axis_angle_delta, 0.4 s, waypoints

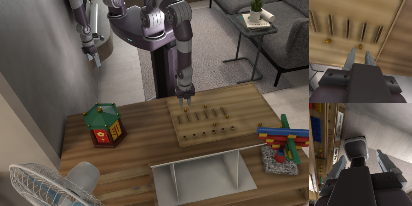R 329 -117 170, 0 -1 -100, 0 -100 1, 94. L 123 484 69, -1 -1 -100, 87 -50 0, 32. Base. Camera 769 1152 996, -40 -60 -70, -77 63 -10

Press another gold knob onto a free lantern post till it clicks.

right position: 0.0 0.0 0.0; rotation: -0.46 0.88 0.07 0.1
left position: 0.0 0.1 -2.0; rotation: 0.94 -0.06 0.34 0.7
base: 0.0 0.0 0.0
